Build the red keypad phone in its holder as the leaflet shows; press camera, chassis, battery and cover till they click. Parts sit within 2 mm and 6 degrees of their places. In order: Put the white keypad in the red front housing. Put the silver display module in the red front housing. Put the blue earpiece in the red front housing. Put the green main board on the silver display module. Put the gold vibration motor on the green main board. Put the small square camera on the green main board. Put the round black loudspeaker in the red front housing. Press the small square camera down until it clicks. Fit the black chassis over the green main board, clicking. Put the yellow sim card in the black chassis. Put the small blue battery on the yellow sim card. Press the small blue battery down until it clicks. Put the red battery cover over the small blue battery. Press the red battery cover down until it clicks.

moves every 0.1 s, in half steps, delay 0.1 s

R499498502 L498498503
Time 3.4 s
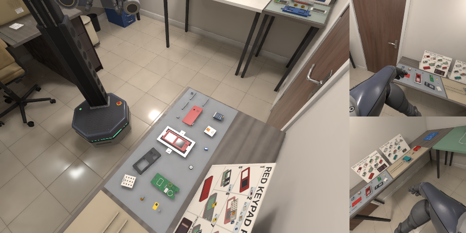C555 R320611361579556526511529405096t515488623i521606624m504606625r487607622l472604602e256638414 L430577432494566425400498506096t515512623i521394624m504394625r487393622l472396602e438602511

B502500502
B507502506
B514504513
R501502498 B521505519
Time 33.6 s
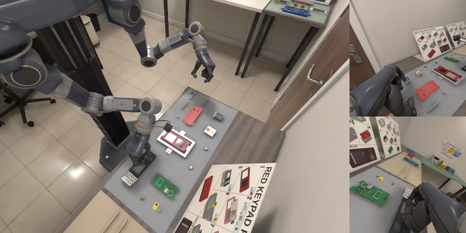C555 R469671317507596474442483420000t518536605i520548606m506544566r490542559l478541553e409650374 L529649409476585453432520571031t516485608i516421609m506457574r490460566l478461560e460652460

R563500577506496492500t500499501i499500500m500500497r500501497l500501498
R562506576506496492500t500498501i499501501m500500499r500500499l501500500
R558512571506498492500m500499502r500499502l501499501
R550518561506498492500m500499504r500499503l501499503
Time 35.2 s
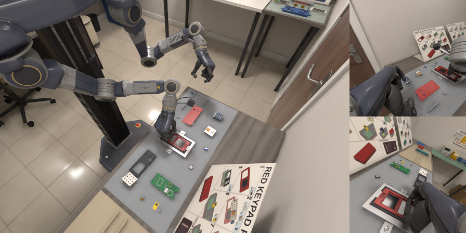C555 R494677346520597484447497415000t518536605i520548606m507544566r490542559l479541553e421640385 L529649409476585453432520571031t516485608i516421609m506457574r490460566l478461560e460652460

R487484487504468498500t498481504i496529503m500501505r500499504l500499504
R486486485504464498500t498481502m500500505
R484486484504464501500i498517500m500500506r500500502
R482488483504464501500r500500502l500500502
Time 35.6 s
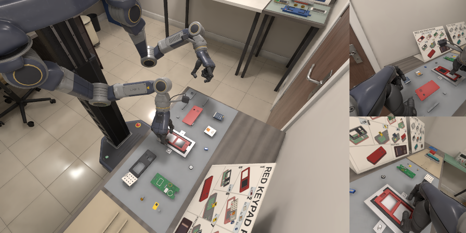C555 R493674344524597491468499405024t516520609i516573609m507544570r490541562l478540556e413646381 L529649409476585453432520571031t516485608i516421609m506457574r490460566l478461560e460652460

R484490481504464501500t500498500
R482490480504464501500r500500502
R481490478504464501500l501500501
R481492478504464501500r500500502
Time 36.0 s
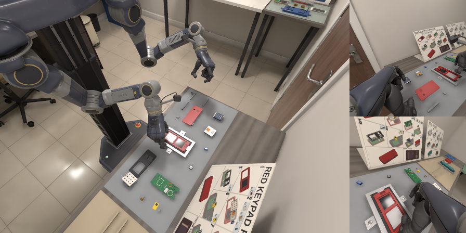C555 R489671341524597502496503400032t516515609i516579609m507544574r490541564l478540558e405651375 L529649409476585453432520571031t516485608i516421609m506457574r490460566l478461560e460652460

R480492476504464501500r500499501
R480492476504464501500l500499501
R480494476503466502500
R480496476503466502500
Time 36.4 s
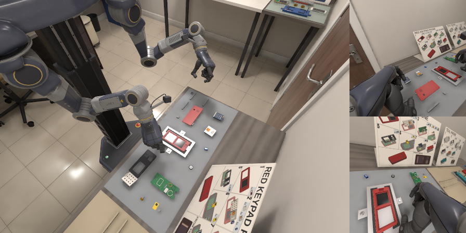C555 R485670336521597511524506403032t516514609i516580609m507544574r490540566l479539559e398654367 L529649409476585453432520571031t516485608i516421609m506457574r490460566l478461560e460652460

R480496476503464502500
R478496475503464502500
R480496476503464502500
R480496476503464502500
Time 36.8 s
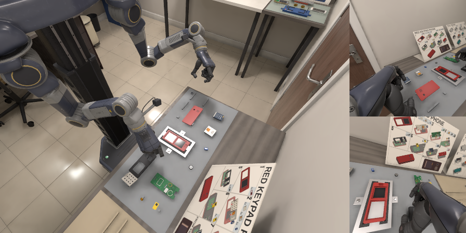C555 R481669331515597519549509413032t516514609i516580609m507544574r490540566l479539560e393655361 L529649409476585453432520571031t516485608i516421609m506457574r490460566l478461560e460652460

R480496476502464504500
R479496478502464504500
R479498478502464504500
R480498476502464504500e531496514
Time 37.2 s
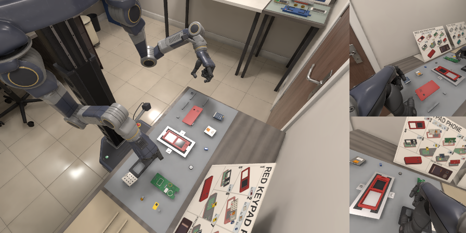C555 R476668326506597524571513430032t516514609i516580609m507544574r490540566l479539560e393655360 L529649409476585453432520571031t516485608i516421609m506457574r490460566l478461560e460652460

R480498476502464504500
R480500479502464504500
R480500476499464504500
R480500476499464504500
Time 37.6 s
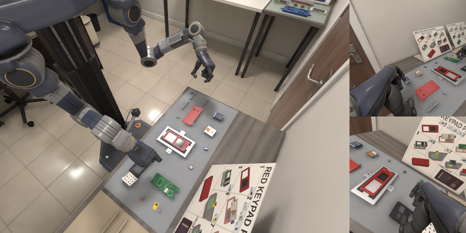C555 R472668322496596526587516453032t516514609i516580609m507544574r490540566l479539560e401654362 L529649409476585453432520571031t516485608i516421609m506457574r490460566l478461560e460652460

R479500478499464504500
R480502479499464504500
R480502479499464504500
R480502479499464504500
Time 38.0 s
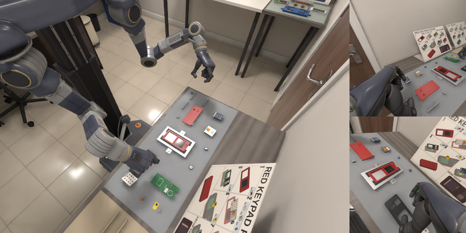C555 R468668317486596524596519478032t516514609i516580609m507544574r490540566l479539560e410652360 L529649409476585453432520571031t516485608i516421609m506457574r490460566l478461560e460652460

R480502479498464506500
R480504479498464506500
R481504482499464504500
R481504482498466503500
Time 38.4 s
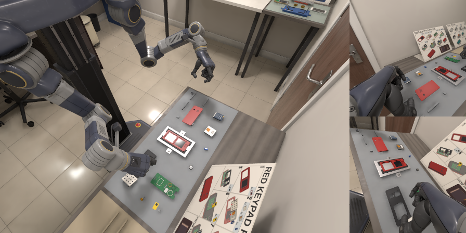C555 R463669312477596518597523505032t516514609i516580609m507544574r490540566l479539560e417650356 L529649409476585453432520571031t516485608i516421609m506457574r490460566l478461560e460652460

R485502483498472503500e501498470
R487500487498478503500e476508454
R490502490499480502500e455514445
R488506492499482502500e452512446
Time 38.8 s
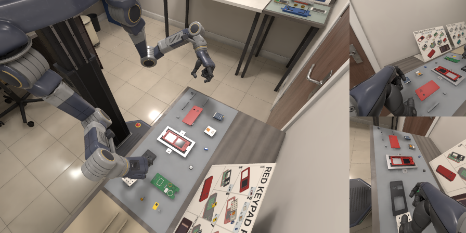C555 R460669308471595510593526526032t516514609i516580609m507544574r490540566l479539560e416650348 L529649409476585453432520571031t516485608i516421609m506457574r490460566l478461560e460652460

R487506491499478502500e457506446
R487504491499474502500e461500444
R485506490499470502500e464496446
R485508487498466503500e467492449
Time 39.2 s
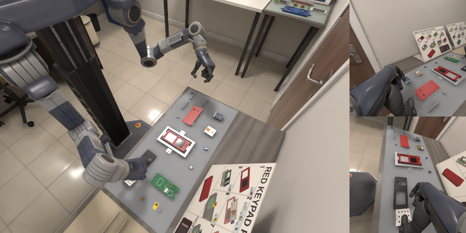C555 R458671306468595504587528542032t516514609i516580609m507544574r490540566l479539560e406652336 L529649409476585453432520571031t516485608i516421609m506457574r490460566l478461560e460652460

R485510487496466502500e474490453
R485512490496466502500e478490461
R488510492496468502500e485492468
R490510493499472502500e491492477
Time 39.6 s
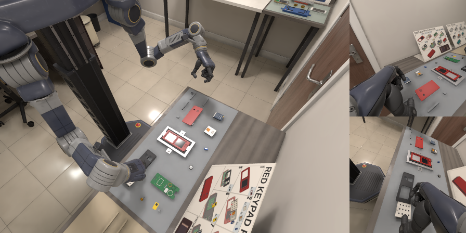C555 R455673302466594493572531562032t516514609i516580609m507544574r490540566l479539560e400650326 L529649409476585453432520571031t516485608i516421609m506457574r490460566l478461560e460652460

R492508497499476502500e494494484
R494506498497482501500e495496489
R496504499497488501500
hold
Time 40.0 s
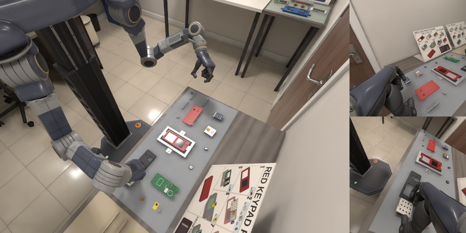C555 R453675301467593485559533574032t516514609i516580609m507544574r490540566l479539560e398649323 L529649409476585453432520571031t516485608i516421609m506457574r490460566l478461560e460652460

hold
R498510499
R498522496498500503500
R495524497
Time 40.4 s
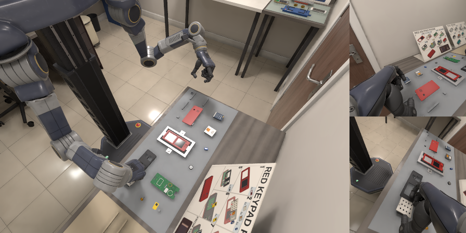C555 R453676301467593484558533575032t516514609i516580609m507544574r490540566l479539560e398649323 L529649409476585453432520571031t516485608i516421609m506457574r490460566l478461560e460652460

R497520498497502501500
R498516499
R497516501
hold
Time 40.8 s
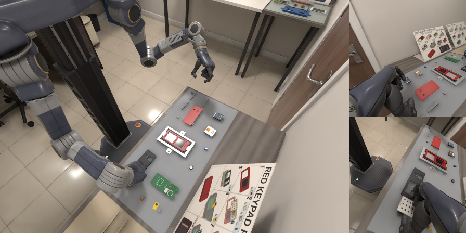C555 R453680300466592483558535574031t516514609i516578608m507544574r490540566l479539560e397649324 L529649409476585453432521571031t516485608i516421609m506457574r490460566l478461560e460652460

Rt501504498i500497501
Rt501505498i500496501
hold
Rt500505499i500496501
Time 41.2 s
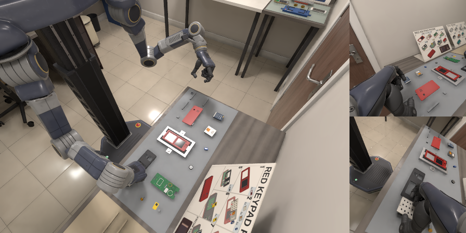C555 R453681301467593483558534574027t516517607i517574606m507544574r490540566l479539560e397650324 L529649409476585452432520571031t516485608i516421609m506457574r490460566l478461560e460652460

R493508495t500504500i500497502
Ri500497502
Rt501502500i500497502
Rt501503500i500497502
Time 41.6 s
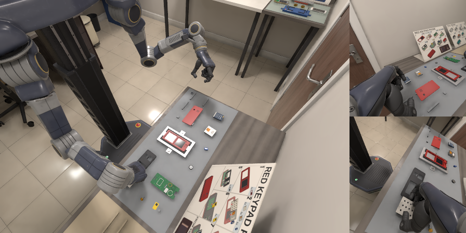C555 R453681301466593483558534574019t516522607i517569606m507544574r490540566l479539560e397650324 L529649409476585452432520571031t516485608i516421609m506457574r490460566l478461560e460652460

Rt501504500i500497502
Rt500504500i500497502
Rt500504500i500496501
Rt500503500i500496501
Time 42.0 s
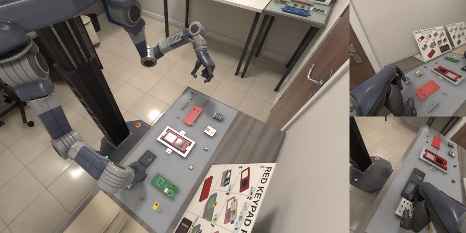C555 R453681301466593483558534574014t517526607i518566607m507544574r490540566l479539560e397650324 L529649409476585452432520571031t516485608i516421609m506457574r490460566l478461560e460652460

Rt500503500i500496501
Rt500503500i500496501
Rt500503500i500496501
Rt500503500i500496501
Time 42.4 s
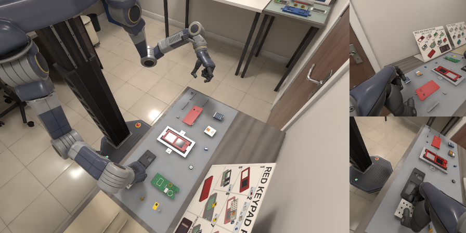C555 R453681301466593483558534574008t517530607i518562607m507544574r490540566l479539560e397650324 L529649409476585452432520571031t516485608i516421609m506457574r490460566l478461560e460652460

R495506497499500502500t500503500i500496501
Rt500503500i500496501
Rt500503500i500496501
Rt501503499i501496500
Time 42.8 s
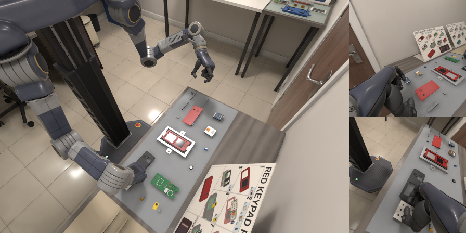C555 R453682301466593483558535574002t517534607i519556608m507544574r490540566l479539560e397650324 L529649409476585453432520571031t516485608i516421609m506457574r490460566l478461560e460652460

Rt501503500i501495500
Rt500504500
R496500499
R496490499t500504500i499500500
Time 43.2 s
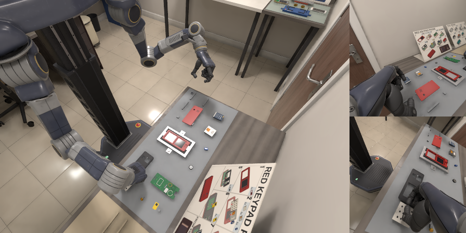C555 R453682300466592483557535574000t518537607i519552608m507544574r490540566l479539560e397650324 L529649409476585453432520571031t516485608i516421609m506457574r490460566l478461560e460652460

R497478501t500504500
R508464513504500498500t500502499i500499499
R523458530511498495500t501502498i501496498l500500499
R539464549513498495500t501504497i501494497m500499497r500500498l501501498
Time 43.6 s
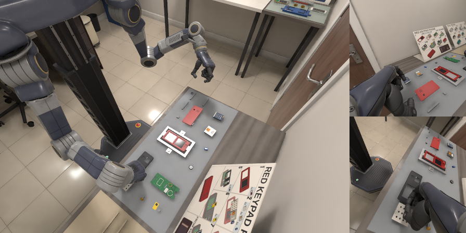C555 R454677301466593484558534574000t517540607i519553608m507544574r490540566l479539560e398649323 L529649408476585453432520571031t516485608i516421609m506457574r490460566l478461560e460652460

R549470563516498494500t501506496i501493496m500500497r500500497l501500497
R555480572516498494500m500500497l501501497
R557486573515498493500m500500497r500500497
R557492573515498493500t500502499i500498499m500500497r500500497l500500498
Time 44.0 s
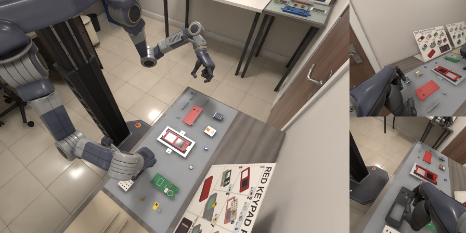C555 R465671315470595494557523579000t518540606i519550607m507544571r490540563l479539557e405648322 L529649409476585453432520571031t516485608i516421609m506457574r490460566l478461560e460652460

R557496573515500493500t500501499i500499499m500500497l500500498e527494504
R557502573515500493500m500500497r500501498e527492504
R555506572515498493500m500500499l500501499
R553512568515498493500
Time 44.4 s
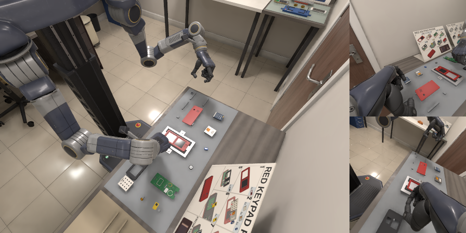C555 R478670331475597503557512581000t517539606i519551607m507544568r491540560l479540554e411646323 L529649409476585453432520571031t516485608i516421609m506457574r490460566l478461560e460652460

R549516563513500495500r499501500
R541520553512500493500t500501499l500500501
R531524540512498493500
R519528525509500494500
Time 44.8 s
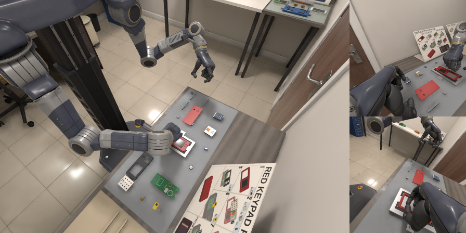C555 R490673345478597513557502582000t517539606i519551607m507544567r490541560l479540554e417645326 L529649409476585453432520571031t516485608i516421609m506457574r490460566l478461560e460652460

R509526511505500496500
R502516504504500498500
Rm500500501
hold
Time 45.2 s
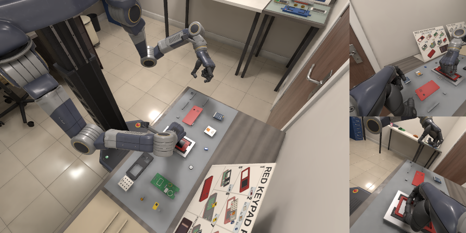C555 R493678349480596518556496583000t517539606i519551607m507544567r490541560l478540555e417645327 L529649409476585453432520571031t516485608i516421609m506457574r490460566l478461560e460652460

hold
R491480492498500499500
R482464480
R464462461498502499500t500495502i499506501m499500501r500500502l501499501
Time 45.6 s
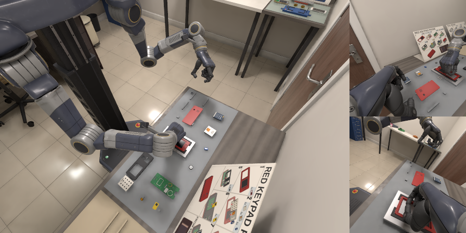C555 R493677349481597517556496583000t517539606i519551607m507544568r490541560l478540555e417645327 L529649409476585453432520571031t516485608i516421609m506457574r490460566l478461560e460652460

R447468439497502498500t498484505i497519503m499499503r500499503l500500502
R437476425t498477503i497525502m500499504r500498504l500500502
R433484420496500499500t498480501i497523501m500499504r500499503l500500502
R432490419496500499500t500488499m500501504l500500502
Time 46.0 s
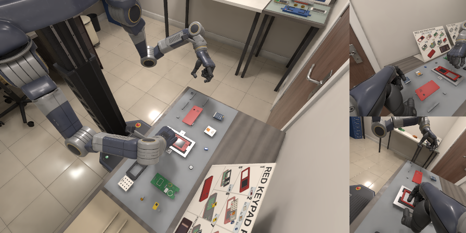C555 R483670337483597516557497582014t516526610i517567610m506543571r490540563l478540557e411647325 L529649409476585452432520571031t516485608i516421609m506457574r490460566l478461560e460652460

R432494419m500501502r500500502
R432500419497500501500i500501500r500500502
R432506419496500499500l501499501e460498473
R434510423497502498500e449492461
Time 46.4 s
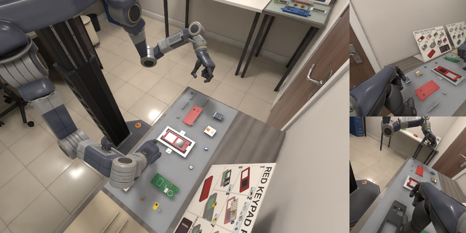C555 R468669319484598514558498582033t516514609i515580609m506544574r490540566l478540558e404648324 L529649409476585453432520571031t516485608i516421609m506457574r490460566l478461560e460652460

R437514425497502498500e448486459
R445518436e452484464
R453522448497500501500e460486470
R467524463e467490477
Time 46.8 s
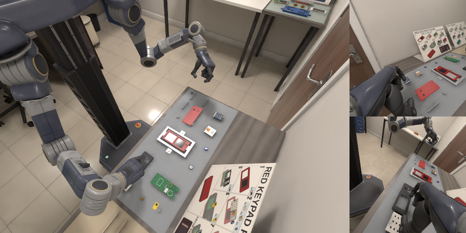C555 R454672303486598512559499581033t516514609i516580610m506544574r490540567l479539559e392646316 L529649409476585453432520571031t516485608i516421609m506457574r490460566l478461560e460652460

R480524476497500501500e476492486
R489514488e486494493
R497504498498500499500
hold
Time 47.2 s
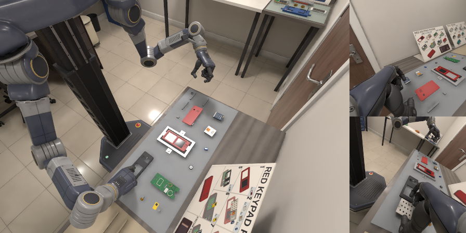C555 R449677297485598510559501581033t516514609i516580610m506544574r490540567l479539559e386644313 L529649408476585453432520571031t516485608i516421609m506457574r490460566l478461560e460652460

R499498502
hold
hold
R499512502500502500500
R500524500
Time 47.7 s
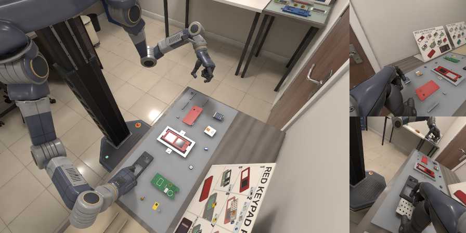C555 R449677297486598510559501581033t516514609i516580610m506544574r490540567l479539559e386644313 L529649409476585453432520571031t516485608i516421609m506457574r490460566l478461560e460652460

R500524500
R499518502
R499510502
hold
